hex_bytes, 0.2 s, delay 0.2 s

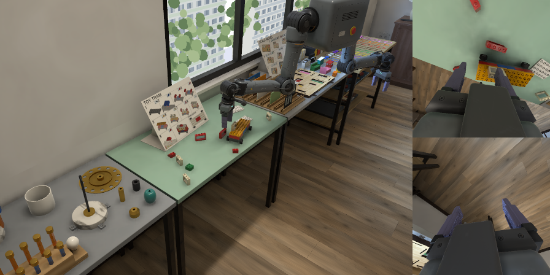R 1232 1003 2211, 0 100 0, 34 0 -94, 94. L 118 956 1626, 0 100 0, 41 0 91, 67. Base. Camera 1080, 0 54 84, 100 0 0

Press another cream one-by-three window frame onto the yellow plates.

8008008008008008000009276A58CE7F28043FC493800800800
